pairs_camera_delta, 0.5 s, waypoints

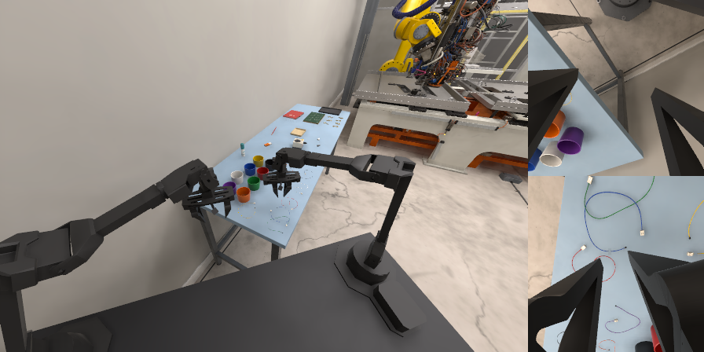R 73 80 770, 2 78 63, -99 8 -7, 24. L -166 137 595, 1 76 65, -97 18 -19, 66. Camera 668, 0 -78 -63

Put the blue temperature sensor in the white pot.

R: position x=-38 y=+51 z=+52 rotation rx=-0.3 ry=+5.1 rz=+5.4
